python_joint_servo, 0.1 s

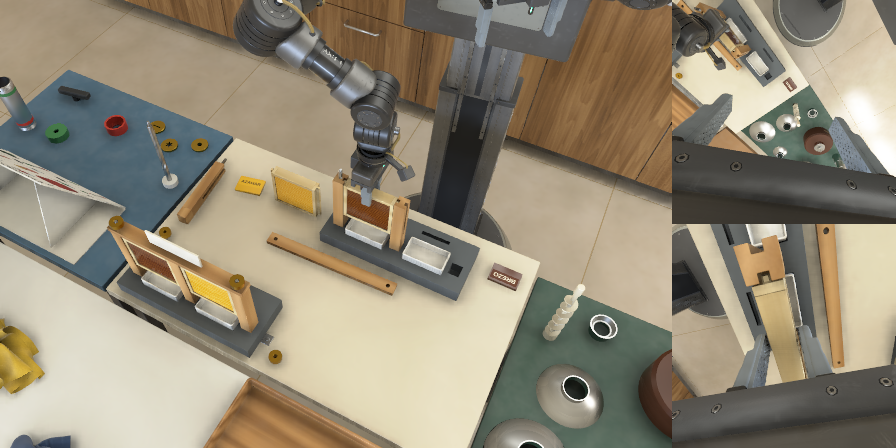R joints 93 15 -123 113 -59 -9 -79, 428 -137 189, 0 0 -100, 99 -11 0, 34. L joints 143 14 -92 120 -69 49 -121, 333 66 598, 0 0 -100, -56 83 0, 110. Torso joints 906. Base. Camera 1203 95 1210, -54 -22 -82, -36 93 -1
right.servo_j([1.630, 0.266, -2.143, 1.970, -1.034, -0.155, -1.381])
right.gripper.move(0.034)
left.servo_j([2.491, 0.246, -1.598, 2.103, -1.200, 0.858, -2.106])
left.gripper.move(0.110)
torso.move(0.906)
base.move(0.000, 0.000, 0.000)

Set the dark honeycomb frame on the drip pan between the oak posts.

right.servo_j([1.629, 0.265, -2.143, 1.969, -1.034, -0.152, -1.383])
right.gripper.move(0.044)
